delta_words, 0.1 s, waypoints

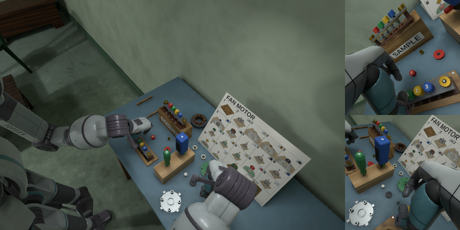R 102 797 298, -29 95 -10, 31 20 93, 8, tips 24 38 133, 26 78 136, 9 54 92. L -173 916 589, -19 98 11, -67 -4 -75, 15, tips 24 -33 133, 26 -83 135, 9 -54 93. Base. Camera 999, -1 79 62, 100 2 0

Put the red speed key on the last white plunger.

R left 1 down 1 away 1 tipaway 0 open 1t500499500i501499500m500500499 L right 10 down 1 away 11 tipnear 6 cw 13 tipright 2 close 1t500501500i500500500m500500499 B500500500
